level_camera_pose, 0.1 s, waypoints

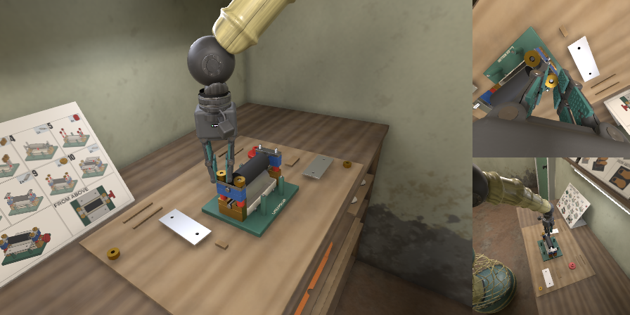R -51 321 524, 0 100 -1, -100 0 -2, 20. Base. Camera 464, -3 48 87, 100 5 0
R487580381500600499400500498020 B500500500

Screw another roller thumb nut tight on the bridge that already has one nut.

R488580381501600500422500562010
